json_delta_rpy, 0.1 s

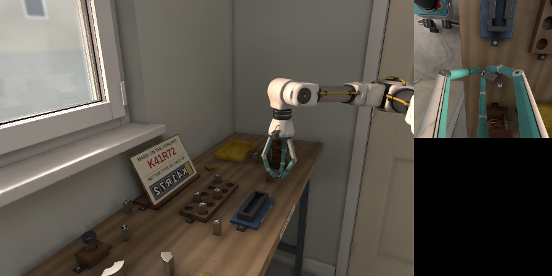R 441 -372 59, 0 0 -100, 89 -46 0, 18, tips 0 -15 199, 14 7 200, -14 7 200. Base. Camera 211 502 499, 48 -81 -32, -87 -50 -4

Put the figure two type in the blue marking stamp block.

{"arm": {"position": {"x": 0.3, "y": 0.3, "z": 0.1}, "rotation": {"roll": 0.5, "pitch": 1.0, "yaw": 0.0}, "grip": 0.02}}
